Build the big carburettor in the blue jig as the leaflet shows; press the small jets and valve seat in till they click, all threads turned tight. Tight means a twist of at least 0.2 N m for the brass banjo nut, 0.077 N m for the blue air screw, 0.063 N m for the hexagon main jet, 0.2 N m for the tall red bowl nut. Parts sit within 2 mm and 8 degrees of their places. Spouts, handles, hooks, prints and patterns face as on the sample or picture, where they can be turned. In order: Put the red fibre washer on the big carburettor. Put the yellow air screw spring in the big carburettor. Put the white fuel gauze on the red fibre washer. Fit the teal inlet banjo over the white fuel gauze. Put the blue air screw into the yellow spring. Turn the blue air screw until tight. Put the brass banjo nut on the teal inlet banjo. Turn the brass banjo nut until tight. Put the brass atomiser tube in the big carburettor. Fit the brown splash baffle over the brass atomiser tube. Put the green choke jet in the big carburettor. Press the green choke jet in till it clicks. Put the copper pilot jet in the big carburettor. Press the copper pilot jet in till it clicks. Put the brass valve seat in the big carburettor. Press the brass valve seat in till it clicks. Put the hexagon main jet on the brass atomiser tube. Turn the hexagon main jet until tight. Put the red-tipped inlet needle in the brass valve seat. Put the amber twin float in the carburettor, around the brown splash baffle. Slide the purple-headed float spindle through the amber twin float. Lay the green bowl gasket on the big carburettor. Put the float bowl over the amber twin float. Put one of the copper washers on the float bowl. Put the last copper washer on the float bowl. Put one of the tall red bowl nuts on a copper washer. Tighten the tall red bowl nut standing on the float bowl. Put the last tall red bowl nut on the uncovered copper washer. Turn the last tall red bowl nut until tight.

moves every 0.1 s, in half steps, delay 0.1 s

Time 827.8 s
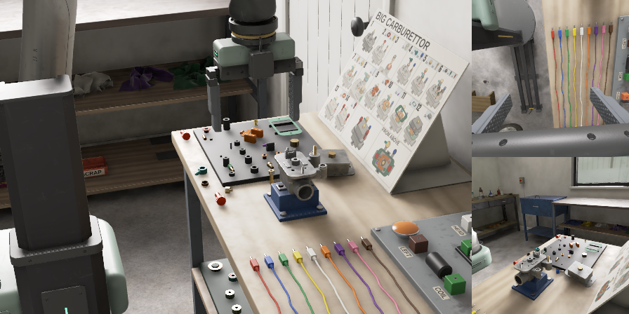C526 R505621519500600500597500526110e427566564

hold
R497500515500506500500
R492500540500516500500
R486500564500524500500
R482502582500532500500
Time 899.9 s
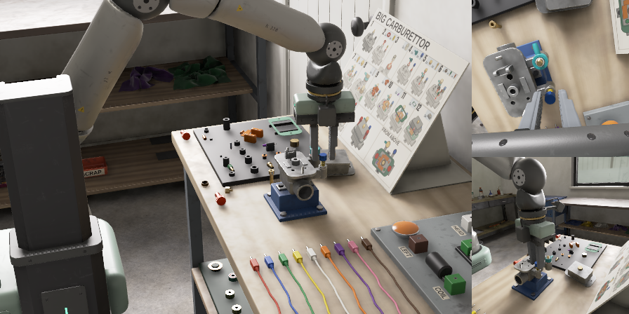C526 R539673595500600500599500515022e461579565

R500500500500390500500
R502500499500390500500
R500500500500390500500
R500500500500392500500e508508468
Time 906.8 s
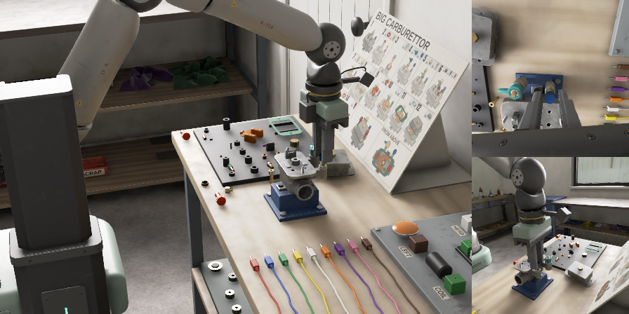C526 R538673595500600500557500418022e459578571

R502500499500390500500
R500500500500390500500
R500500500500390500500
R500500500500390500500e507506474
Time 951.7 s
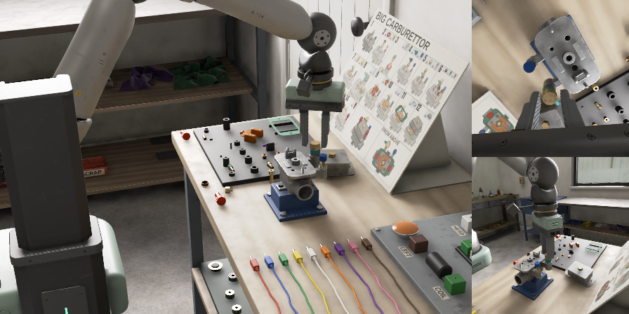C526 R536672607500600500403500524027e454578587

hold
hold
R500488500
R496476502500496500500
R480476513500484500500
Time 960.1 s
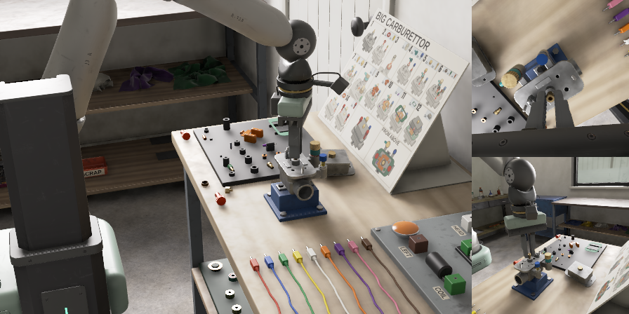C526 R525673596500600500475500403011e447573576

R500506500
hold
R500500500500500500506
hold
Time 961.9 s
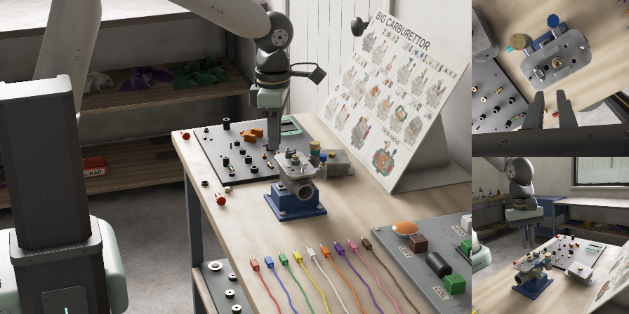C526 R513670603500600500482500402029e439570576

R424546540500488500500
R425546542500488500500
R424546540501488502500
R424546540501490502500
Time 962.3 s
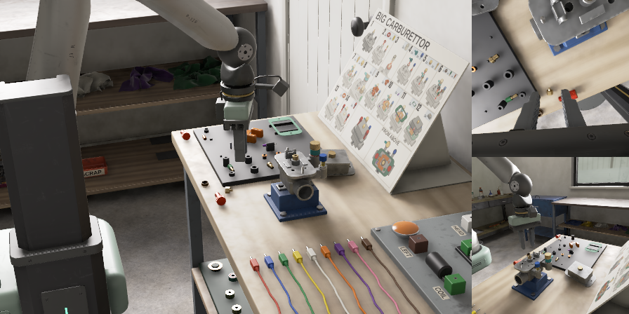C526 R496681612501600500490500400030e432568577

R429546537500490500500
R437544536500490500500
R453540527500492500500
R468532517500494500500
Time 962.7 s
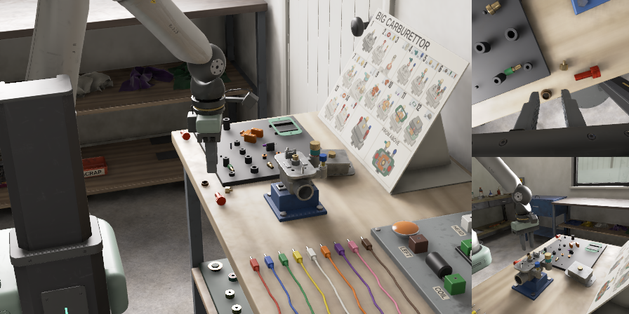C526 R482690620500600500498500400030e431568580

R482526509
R493522504
R498514501
hold
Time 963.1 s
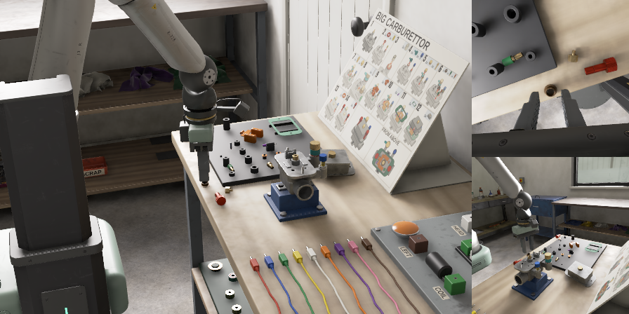C526 R478696622500600500500500400030e433569583

hold
R500510500
R500520500
R500520500
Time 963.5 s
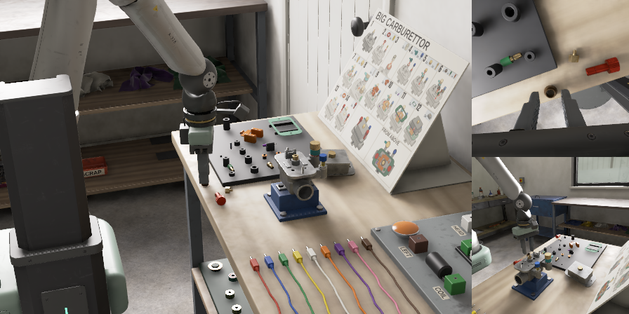C526 R478698622500600500500500400030e434569583

R500512500
R500506500
hold
hold
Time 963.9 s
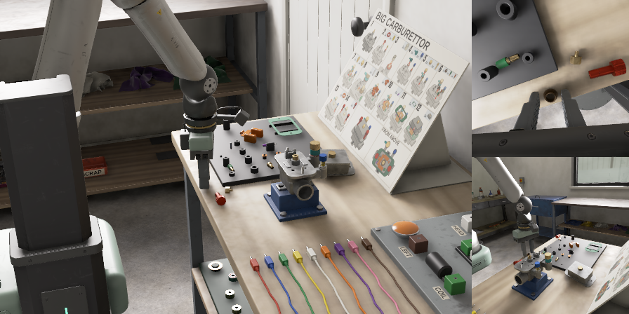C526 R478700622500600500500500400030e436570585

R500500500500498500497
hold
R500500500500500500497
hold
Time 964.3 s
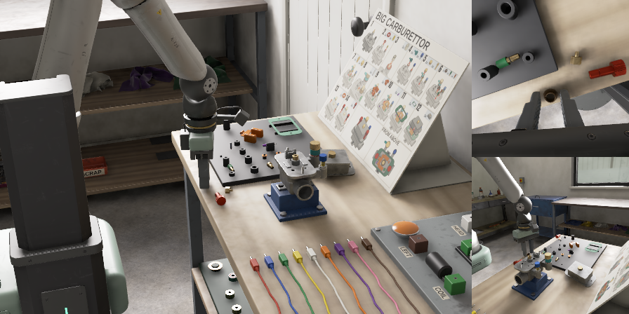C526 R478700622500600500501500400024e436570585

R500500500500500500497
hold
R500500500500500500497
hold
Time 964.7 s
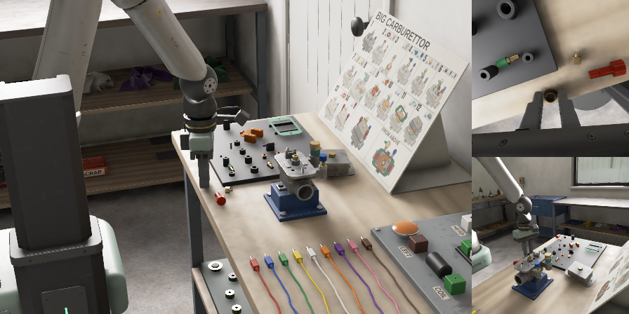C526 R478700622500600500501500400018e436570585

R500500500500500500497
hold
R500500500500500500497
hold
R500500500500500500497
hold
R500500500500500500497
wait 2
R502490499
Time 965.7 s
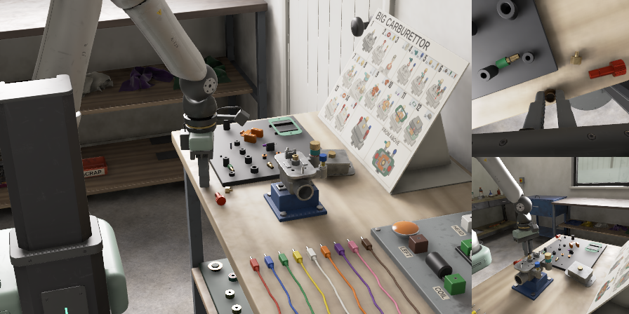C526 R478700622500600500501500400015e436570585

R505478497
R518468491
R530462484
R548454475
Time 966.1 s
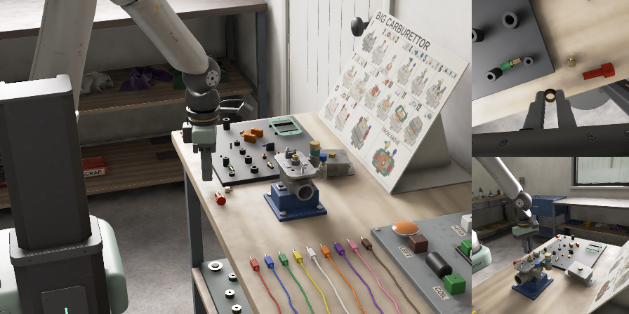C526 R481695621500600500501500400015e434569583

R564446466
R574442461
R577442457
R577442457e516502483
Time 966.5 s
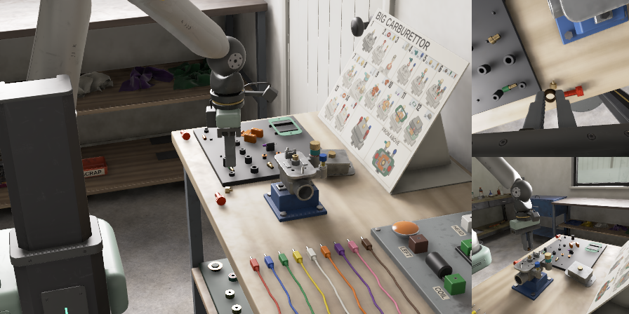C526 R495683613500600500501500400015e432568579

R577442457e521504484
R577442457
R576446460
R574456461
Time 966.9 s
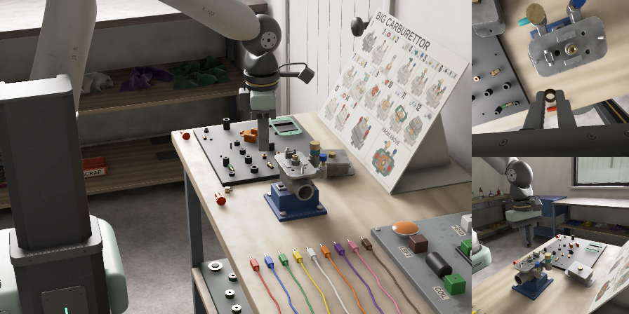C526 R512670604500600500501500400015e436569575

R567470464
R548494475
R528518485
R512524493
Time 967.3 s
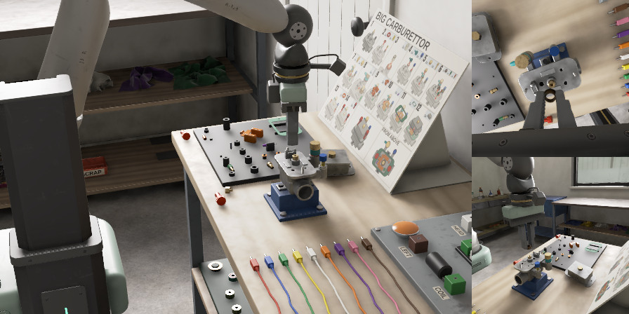C526 R524666597500600500501500400015e443571575

R504520498
hold
hold
R498500501
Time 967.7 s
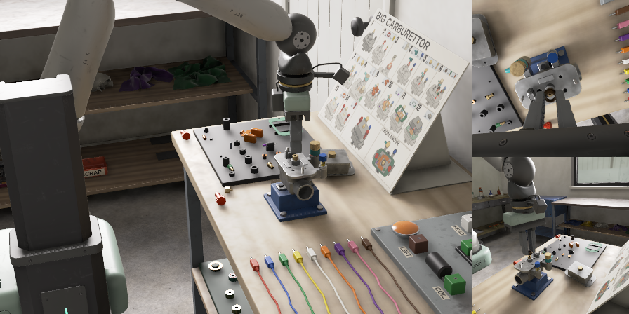C526 R525669596500600500501500400015e446572575

hold
R500502500
R500506500
R500510500
R500508500
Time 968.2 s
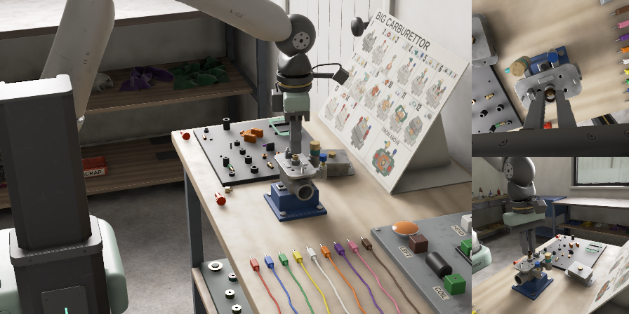C526 R525670596500600500501500400015e446572575

R500506500
R500506500
R500506500
R500506500
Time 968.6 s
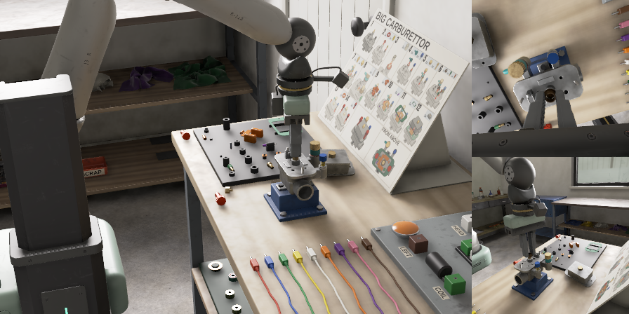C526 R525671596500600500501500400015e447573576

R500506500
hold
hold
hold
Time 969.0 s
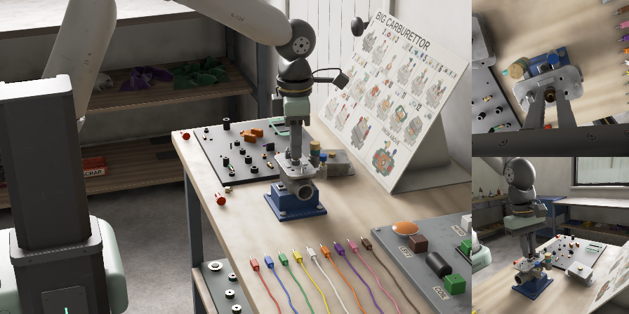C526 R525672596501600500501500400015e447573576

hold
R498502501
R498500501
hold
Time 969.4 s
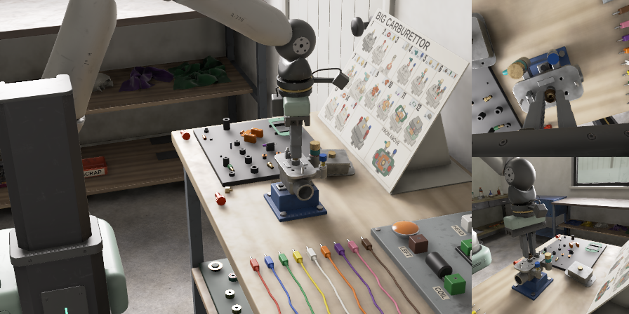C526 R525672596500600500501500400015e447573576

R502500499
hold
R501500497
hold
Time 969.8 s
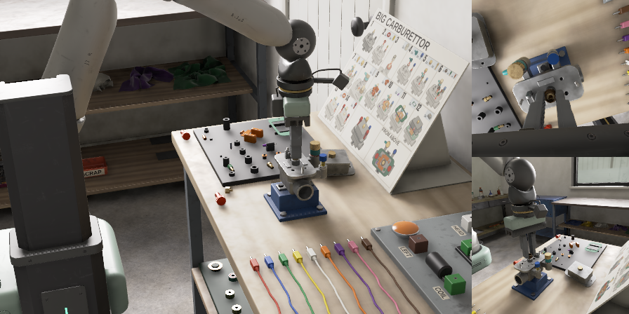C526 R525672596500600500501500400015e447573576

R497500499
R496500502
R499500503
hold
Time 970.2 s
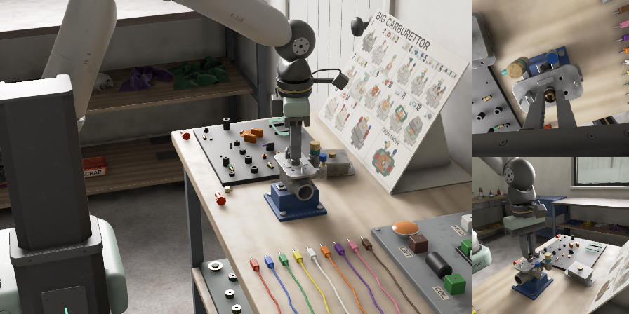C526 R525672596501600500501500400015e447573576

R501502502
R500502500
hold
hold
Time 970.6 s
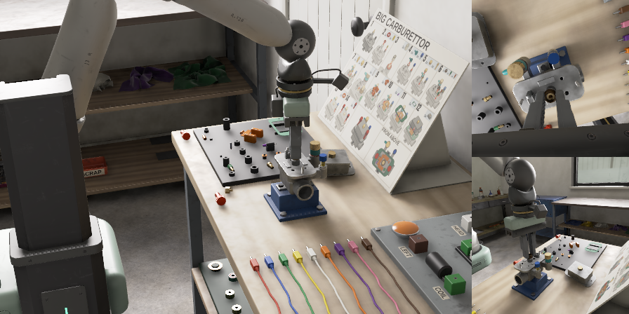C526 R525672597500600500501500400015e447573576

hold
R500504500
R500506500
R500506500
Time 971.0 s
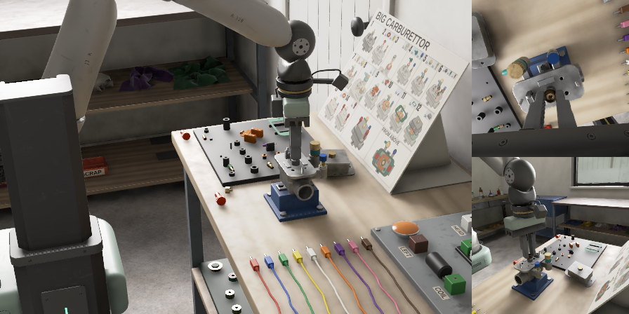C526 R525673597500600500501500400015e447573576

hold
R500502500
R500502500501500502506
hold
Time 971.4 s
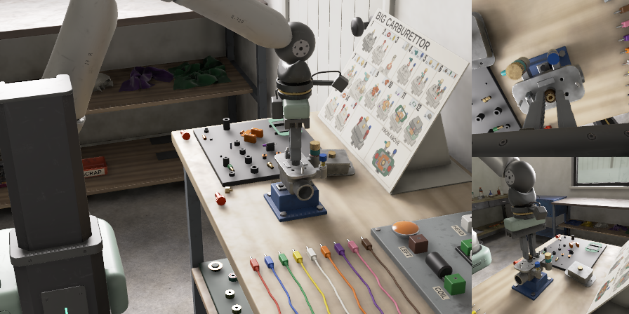C526 R525673597500600500501500400015e447573576

R500500500
R500498500
hold
hold
hold
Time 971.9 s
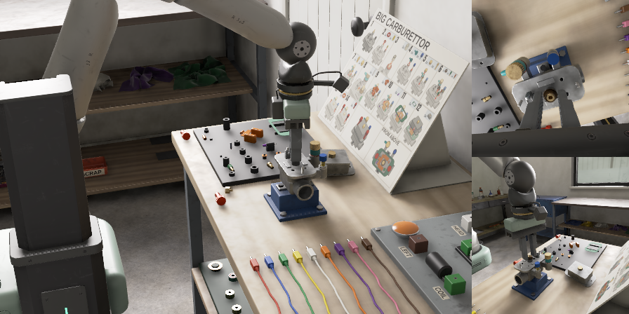C526 R525673596500600500501500400021e447573576

hold
R500486500500502500500
R497474504500508500500
R485472515500518500500
R475478529500530500500
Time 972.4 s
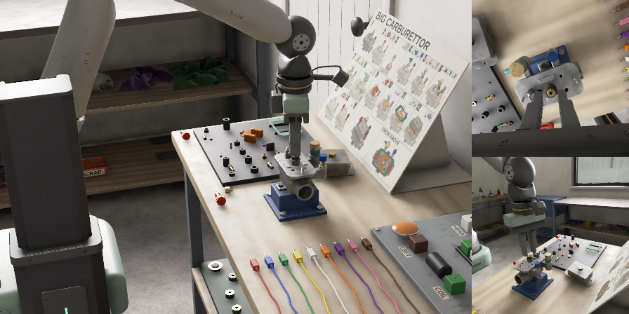C526 R525670597500600500496500400021e446572576

R468494537498534501500
R465510541498536501503
R463522542500536500500
R463524540500536500500
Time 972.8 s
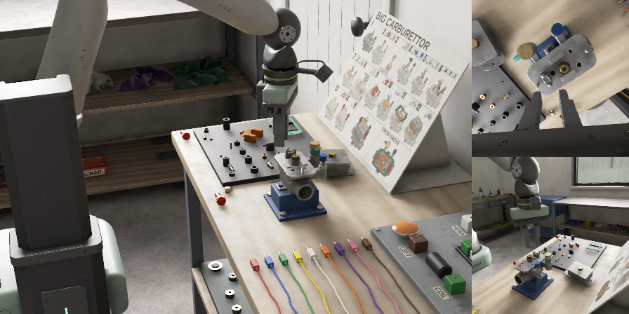C526 R517669605500600500470500405024e442571578

R465526541500536500500
R467528540500534500500
R464528539500534500500
R467526540502536499500
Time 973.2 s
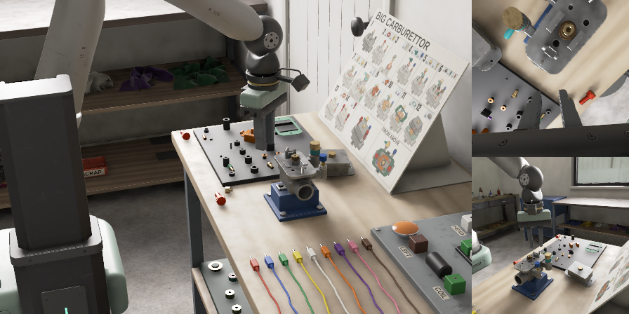C526 R510675614500600499446499416024e439571581

R465526541502536499500
R464526539500536500500e500502509
R466526538500536500500e501504511
R466528538500536500500
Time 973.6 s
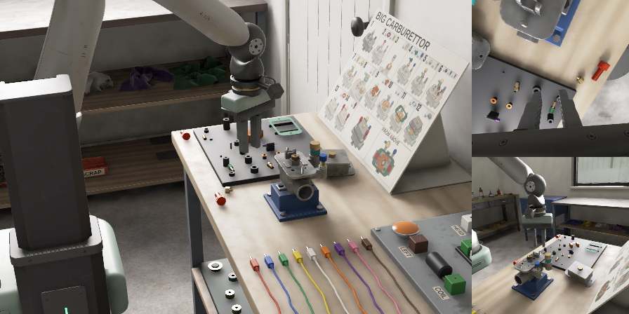C526 R502681623500600500425500434024e439571584

R465530541500536500500
R468530537501536502500
R472532533501532502500
R477530528500528500500
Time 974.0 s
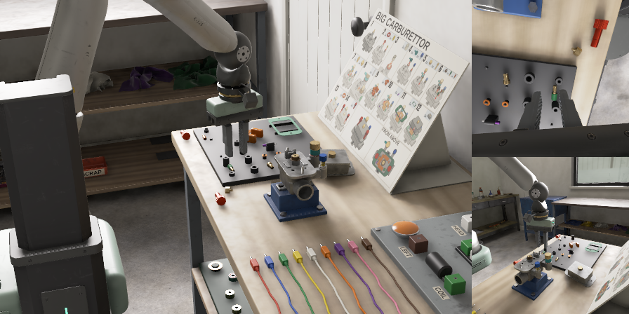C526 R495688631499600500410499457024e439572589

R484528517500520500500
R492522506502510499500
R498512501
R500504500500500500500
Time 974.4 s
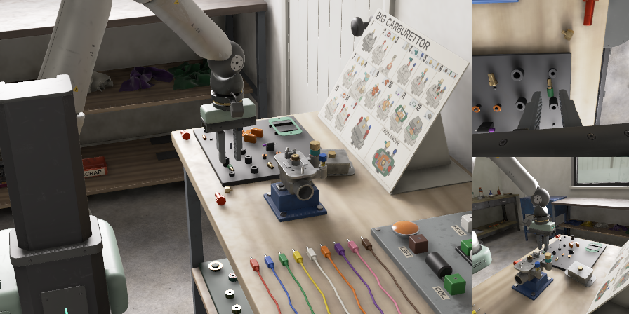C526 R492693635500600500405500468024e440574593

hold
hold
R500512500500498500500
R500524500
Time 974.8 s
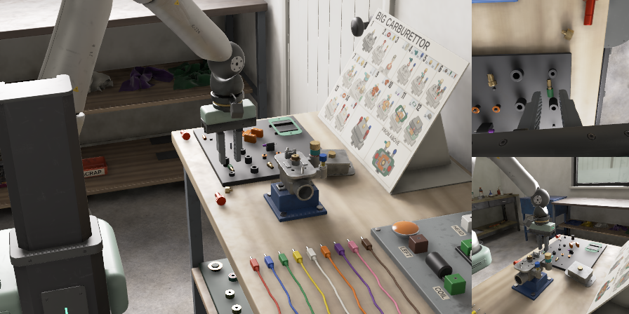C526 R492694635500600500405500468024e440574593

R500522500500498500500
R500514500
R500508500500498500500
hold
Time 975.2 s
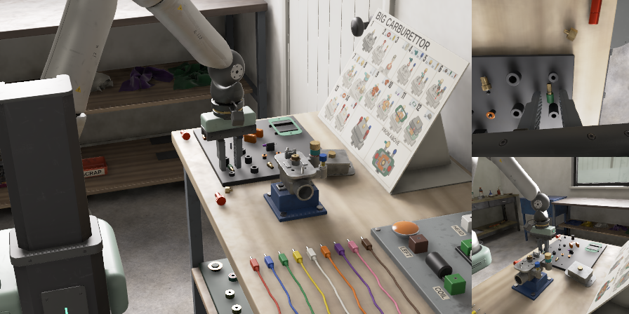C526 R492698635500600500406500467024e442575595

hold
R500500500500500500496
hold
R500500500500500500496
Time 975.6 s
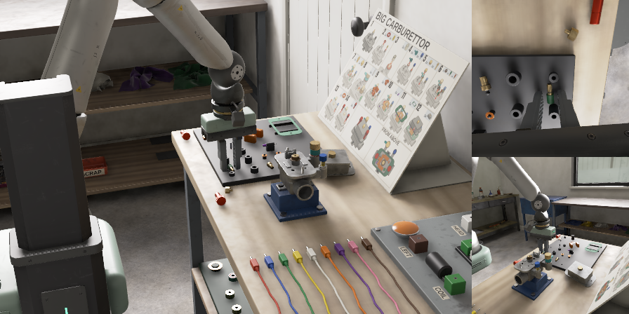C526 R492698635500600500406500466020e442575595

hold
R500500500500500500496
hold
R500500500500500500497
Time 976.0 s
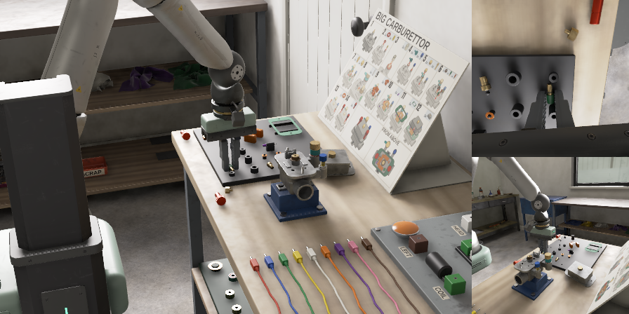C526 R492698635500600500406500466012e442575595

hold
R500500500500500500497
hold
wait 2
R500490500
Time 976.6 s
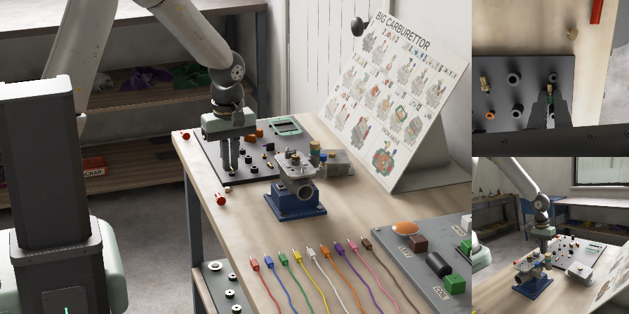C526 R492698635500600500406500466008e442575595

R500482500
R500472500
R502466499503502501500
R503458494516504501500
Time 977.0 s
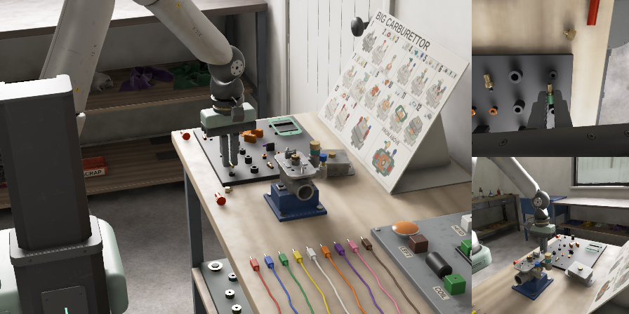C526 R492695635500600500406500466008e441574593

R507456487528508501500
R514458479532510501500
R518464475535510502500
R523468470535510502500
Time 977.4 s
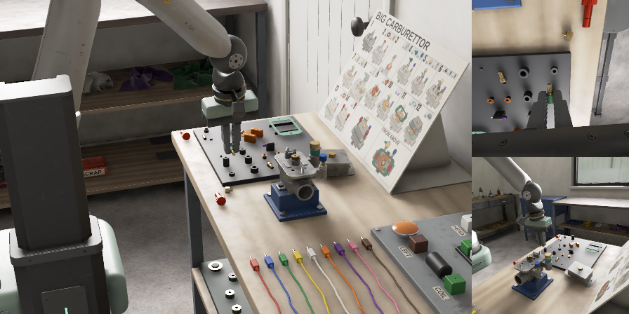C526 R494685632500598517404505472008e435570584

R525472466535510502500
R527476465535510502500
R527476465535510502500
R527478465535510502500
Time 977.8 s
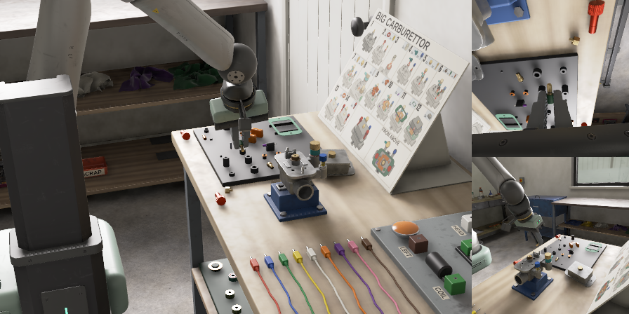C526 R500678624501589546402510483008e433568574

R528480463535510502500
R528480463535510502500
R528480463535510502500
R528482463535510502500e533510473
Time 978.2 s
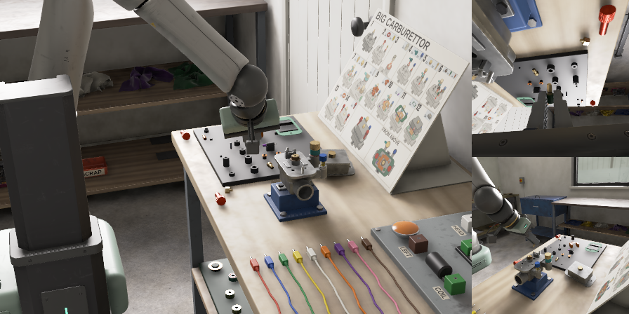C526 R505674617504576565401512492008e436569571

R528480463537510501500
R528480463535510502500
R527480465535510502500
R527480465535510502500
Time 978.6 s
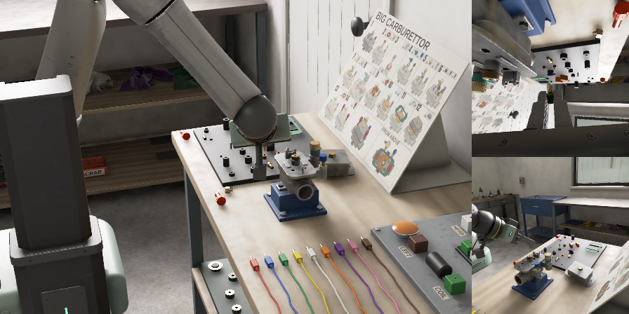C526 R511670609509556582401512503008e444571565

R528482463535512502500
R529484462535512502500
R529486462535510502500
R528492463535510502500
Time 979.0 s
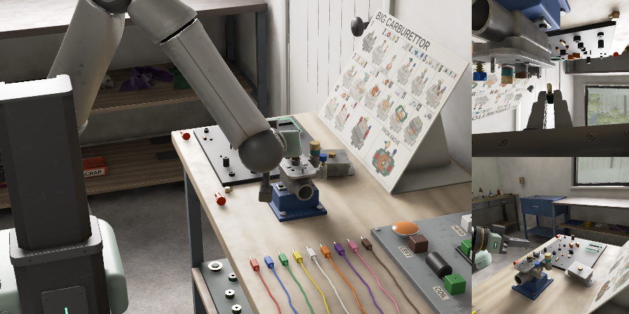C526 R517666600516533593401508514008e453576559

R528498463534510500500
R523512470532510501500
R514524479528508501500
R506526490518504500500
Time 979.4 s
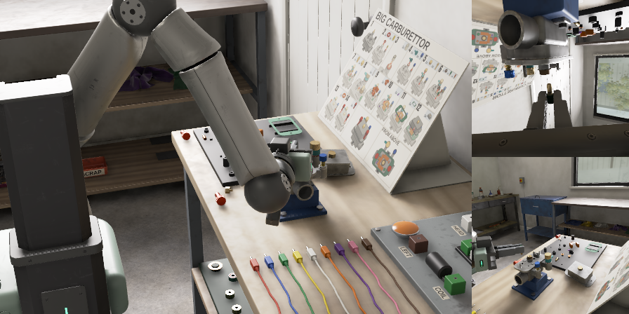C526 R523666592524506597403502524008e467586550

R503520496509502500500
R501510502
hold
hold
